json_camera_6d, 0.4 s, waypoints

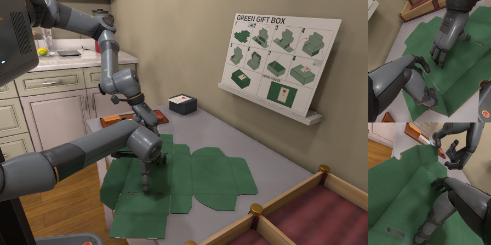R -115 183 787, -3 89 45, 7 -45 89, 96, tips 17 -28 115, 31 119 115, 6 119 117, -19 120 113. L -158 57 863, -29 83 48, -94 -34 3, 27, tips 17 -16 107, 27 -77 109, 6 -44 75, -13 -40 67. Base. Camera 529, 4 -89 -45
{"right": {"position": [-0.115, 0.183, 0.787], "rotation": [-0.997, -0.057, 0.052, 0.073, -0.451, 0.889], "gripper": 0.096, "thumb": [0.017, -0.028, 0.115], "index": [0.031, 0.119, 0.115], "middle": [0.006, 0.119, 0.117], "ring": [-0.019, 0.120, 0.113]}, "left": {"position": [-0.158, 0.057, 0.863], "rotation": [-0.190, 0.437, -0.879, -0.939, -0.343, 0.032], "gripper": 0.027, "thumb": [0.017, -0.016, 0.107], "index": [0.027, -0.077, 0.109], "middle": [0.006, -0.044, 0.075], "ring": [-0.013, -0.040, 0.067]}, "base": [0.000, 0.000, 0.000]}

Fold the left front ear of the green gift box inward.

{"right": {"position": [-0.119, 0.195, 0.795], "rotation": [-0.997, -0.074, 0.038, 0.064, -0.392, 0.918], "gripper": 0.095, "thumb": [0.017, -0.027, 0.115], "index": [0.030, 0.119, 0.116], "middle": [0.006, 0.103, 0.123], "ring": [-0.020, 0.120, 0.113]}, "left": {"position": [-0.159, 0.054, 0.871], "rotation": [-0.164, 0.437, -0.884, -0.941, -0.338, 0.007], "gripper": 0.027, "thumb": [0.017, -0.016, 0.107], "index": [0.027, -0.077, 0.109], "middle": [0.006, -0.044, 0.075], "ring": [-0.013, -0.040, 0.066]}, "base": [0.000, 0.000, -0.041]}
